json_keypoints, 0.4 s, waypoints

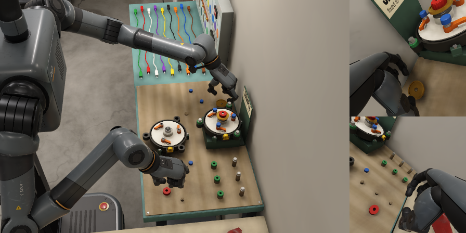R 432 -248 120, 0 0 -100, 100 5 0, 12, tips 18 26 108, 26 66 109, 6 43 75, -13 40 66. L 669 165 41, -1 0 -100, -83 56 1, 28, tips 17 -15 108, 27 -77 109, 6 -44 75, -13 -40 67. Base. Camera 368 -922 1148, 7 67 -74, 99 -10 1
{"right": {"points": [432.1, -248.8, 240.3, 416.0, -249.2, 120.3, 448.0, -247.6, 120.3], "thumb": [17.5, 26.0, 107.9], "index": [25.7, 65.8, 109.4], "middle": [5.6, 43.4, 74.5], "ring": [-13.1, 40.1, 66.4]}, "left": {"points": [670.2, 164.3, 160.9, 649.4, 178.2, 41.1, 689.5, 151.1, 40.7], "thumb": [17.4, -15.3, 108.0], "index": [26.7, -77.0, 109.3], "middle": [5.6, -43.5, 74.9], "ring": [-13.1, -40.2, 66.8]}, "base": [0.0, 0.0, 0.000]}

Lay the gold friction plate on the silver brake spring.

{"right": {"points": [429.1, -278.0, 236.3, 413.0, -278.4, 116.3, 445.0, -278.1, 116.3], "thumb": [16.7, 26.3, 107.9], "index": [25.8, 65.7, 109.4], "middle": [5.6, 43.6, 74.2], "ring": [-13.4, 40.9, 65.7]}, "left": {"points": [673.3, 162.1, 154.9, 653.5, 175.7, 35.0, 692.9, 148.9, 34.9], "thumb": [17.5, -16.0, 108.7], "index": [27.3, -77.0, 109.3], "middle": [5.6, -43.5, 75.0]}, "base": [-0.1, 0.0, 0.001]}
